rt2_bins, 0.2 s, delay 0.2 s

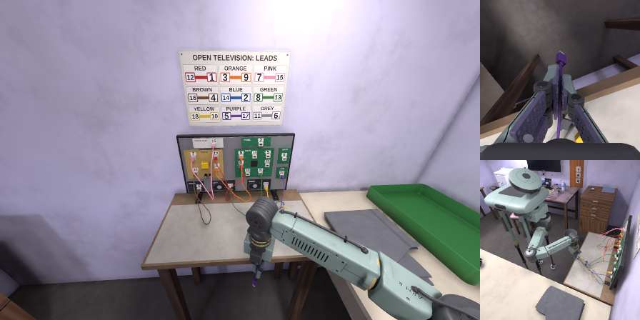R 558 -80 -4, 0 0 -100, 42 91 0, 2. Base. Head -3 27. Camera 247 -5 562, 89 -5 -45, -5 -100 0

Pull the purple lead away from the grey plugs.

0 138 131 152 145 163 113 254 128 128 128 128 128
